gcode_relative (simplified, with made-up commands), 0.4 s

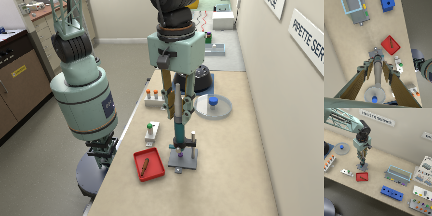R 599 -392 212, 0 0 -100, -92 40 0, 38. Base. Camera 678 -889 622, -20 77 -61, 98 19 -8

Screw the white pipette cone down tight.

G91 G1 X0.0 Y0.0 Z0.0 A0.0 B0.0 C0.0 S20.4
